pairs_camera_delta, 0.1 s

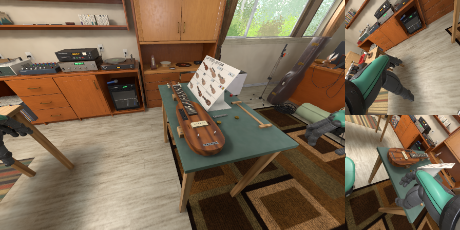R 449 88 335, -2 78 62, -77 -41 49, 42, tips 15 19 125, 24 75 126, 7 75 126, -10 40 66, -21 39 60. L -451 87 337, 0 78 63, 47 55 -69, 96, tips 15 12 123, 21 -106 124, 4 -106 125, -13 -107 122, -28 -104 102. Base. Head 0 30. Camera 1288, 1 -78 -62

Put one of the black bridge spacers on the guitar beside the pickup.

R: position x=-1 y=+0 z=-1 rotation rx=+0.1 ry=+0.1 rz=-0.1 grip=-1 thumb thumb_x=+0 thumb_y=+0 thumb_z=+0 middle middle_x=+0 middle_y=+0 middle_z=+0 ring ring_x=+0 ring_y=+0 ring_z=+0 little little_x=+0 little_y=+0 little_z=-1 | L: position x=+0 y=+0 z=+0 rotation rx=+0.1 ry=+0.1 rz=-0.1 thumb thumb_x=+0 thumb_y=+0 thumb_z=+0 middle middle_x=+0 middle_y=+0 middle_z=+0 ring ring_x=+0 ring_y=+0 ring_z=+0 | base forward=-2 left=-29 turn_left=+0.7 | head pan=-0.1 tilt=+0.0
